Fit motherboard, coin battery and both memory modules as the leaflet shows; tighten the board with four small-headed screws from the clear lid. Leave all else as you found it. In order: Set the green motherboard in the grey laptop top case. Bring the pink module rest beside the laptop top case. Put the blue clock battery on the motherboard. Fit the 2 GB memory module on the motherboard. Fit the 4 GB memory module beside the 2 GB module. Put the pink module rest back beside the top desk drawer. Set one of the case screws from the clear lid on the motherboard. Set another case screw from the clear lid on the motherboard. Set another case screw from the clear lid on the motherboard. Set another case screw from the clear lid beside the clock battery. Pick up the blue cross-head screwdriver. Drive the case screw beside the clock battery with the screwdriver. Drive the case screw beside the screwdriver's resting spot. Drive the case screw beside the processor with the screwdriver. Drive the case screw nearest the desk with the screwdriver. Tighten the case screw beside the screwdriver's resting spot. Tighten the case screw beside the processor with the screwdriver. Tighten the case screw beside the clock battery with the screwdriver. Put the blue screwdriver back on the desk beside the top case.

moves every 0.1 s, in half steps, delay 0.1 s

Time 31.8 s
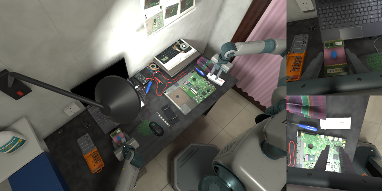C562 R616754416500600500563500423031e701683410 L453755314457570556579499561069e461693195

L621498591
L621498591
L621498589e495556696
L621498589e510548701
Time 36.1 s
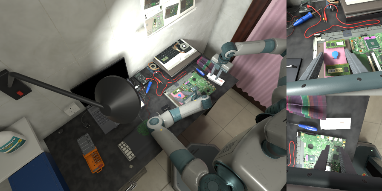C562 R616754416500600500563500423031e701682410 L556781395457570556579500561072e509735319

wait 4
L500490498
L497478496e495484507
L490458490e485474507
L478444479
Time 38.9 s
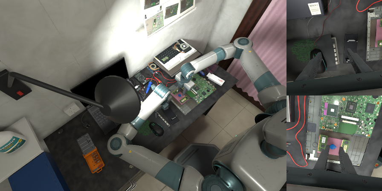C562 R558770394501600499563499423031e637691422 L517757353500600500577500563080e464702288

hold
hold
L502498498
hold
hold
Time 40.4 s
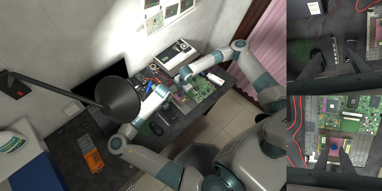C562 R557777394500600500559500419031e636695421 L518757353500600500577500563080e464702288

R502510498
hold
R500498498500500500500
R500498498500500500470
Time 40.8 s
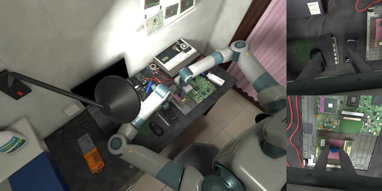C562 R557780395500600500558500418031e637696421 L518757353500600500577500563080e464702288

hold
hold
hold
hold
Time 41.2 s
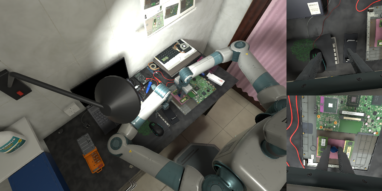C562 R557780395500600500558500418024e636696421 L518757353500600500577500563080e464702288

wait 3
R500498498
hold
hold
R500488498
R504476497
R518466501
R541464505
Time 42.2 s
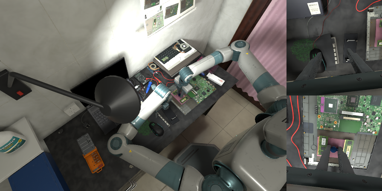C562 R557777394499600500558500418024e636695421 L518757353500600500577500563080e464702288

R573472510500498500500
R600482513
R620494516500498498500
R629500518500498498500
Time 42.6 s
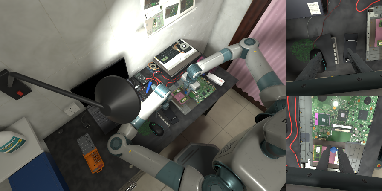C562 R571773397499600501559501419024e648692422 L518757353500600500577500563080e464702288

R631502518500496498500e629492486
R631502518e636488479
R629504516e633486471
R622506516500498498500
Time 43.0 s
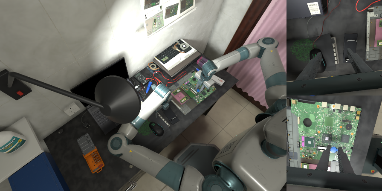C562 R594774400499600500560501420024e673691420 L518757353500600500577500563080e464702288

R600514513 L500498498
R572524508500498498500
R541528503
R518526501
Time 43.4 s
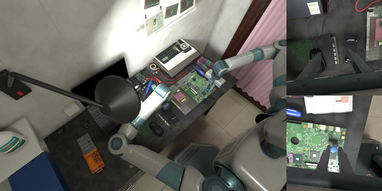C562 R611777403500600500561500421024e692690414 L518757353500600500577500563080e464702288

R504516499
hold
hold
hold
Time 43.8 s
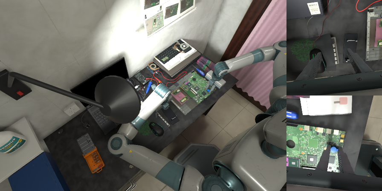C562 R612780403500600500561500421024e694691413 L518757353500600500577500563080e464702288

R500500498
R497502496
R497504496
R497506496
R499508496
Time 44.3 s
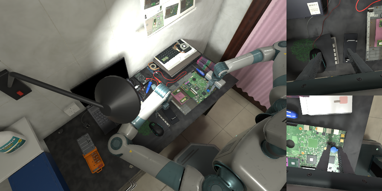C562 R612781403500600500561500421024e694692413 L518757353500600500577500563080e464702288

R499508496
hold
R500508498
hold
hold
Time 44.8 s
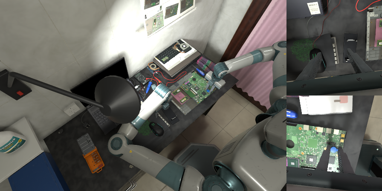C562 R612781403500600500561500421024e693692413 L518757353500600500577500563080e464702288

R500504498
R500500498
R500496498
R500492498500498502500
R499490496
hold
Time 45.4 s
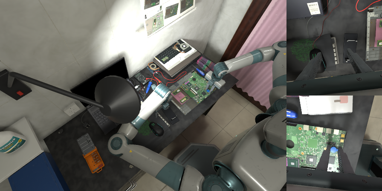C562 R612781403500600500561500421024e694692413 L518757353500600500577500563080e464702288

hold
hold
hold
R500500498
R500502498500500500510
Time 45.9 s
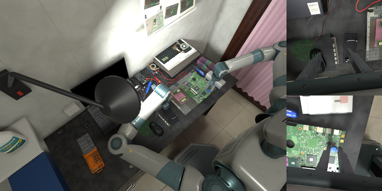C562 R612781403500600500562500421024e694692413 L518757353500600500577500563080e464702288

R500502498500500500506
hold
hold
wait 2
R500488498
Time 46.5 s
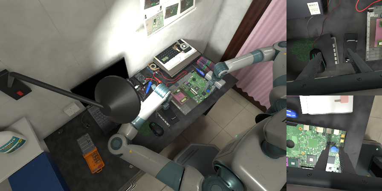C562 R612781403500600500562500421030e694692413 L518757353500600500577500563080e464702288

R497476496502498500503
R485464493502486500500
R469460485500472500510
R445468477500450500500
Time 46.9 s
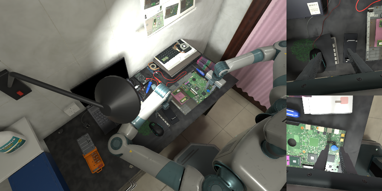C562 R611778403500600500564501423033e693691413 L518757353500600500577500563080e464702288

R426482470500432500509e412492531
R413492466500418500500
R409494465500414500509
R408496463500414500500
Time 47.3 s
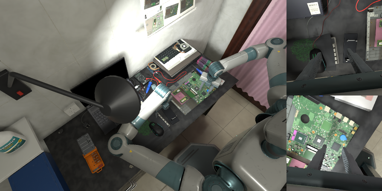C562 R599774398500600500588500452050e680689418 L518757353500600500577500563080e464702288

R408496463500414502508
R408496461500412502500
R408496463500414502511e390492509
R410496463500416500500e391492504
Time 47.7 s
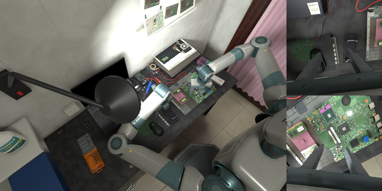C562 R583774392500600500600500505067e661690422 L518757353500600500577500563080e464702288

R417496468500422500500e400496499
R434496473500438502500e424496497
R454498480500456502500e449502497
R476498488500476502500e473498498
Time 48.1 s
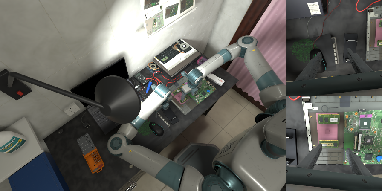C562 R568773386500600500586500551078e643688422 L518757353500600500577500563080e464701288

Re490500500
hold
hold
hold
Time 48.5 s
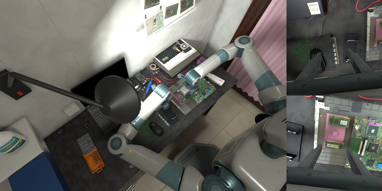C562 R565773385500600500580500560078e639688422 L518757353500600500577500563080e464702288

R502508498
R500518498500502500500
R500528498
R500528500500502500500
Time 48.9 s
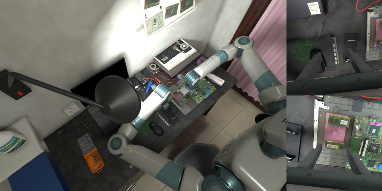C562 R565775385500600500580500559078e639689422 L518757353500600500577500563080e464702288

R502524498
R502514498
hold
hold
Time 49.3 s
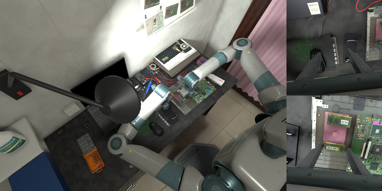C562 R565780385500600500581500559078e639692422 L518757353500600500577500563080e464702288

R500498498500500500460
R500498498500500500460
R500498498500500500460
R500498498500500500490
R502498498500500500490
R502498498500500500490
